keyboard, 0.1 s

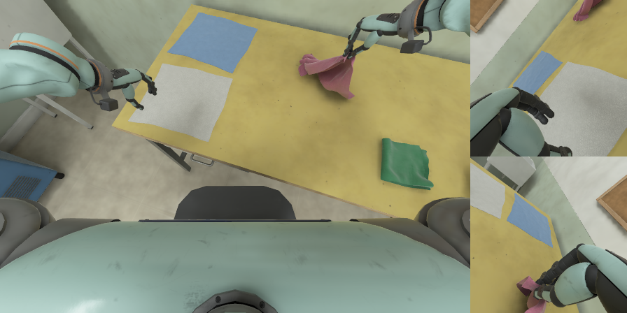R 321 326 420, -7 99 10, -59 -12 80, 0, tips 13 32 105, 18 42 105, 3 39 104. L -253 373 301, 0 100 0, -42 0 -91, 44, tips 13 -11 104, 18 -67 105, 4 -67 105. Base. Head 0 63. Camera 1325, 0 95 32, 100 0 0

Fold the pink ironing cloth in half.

R> a4 r14 s8 i1 e1 j1 L> x1
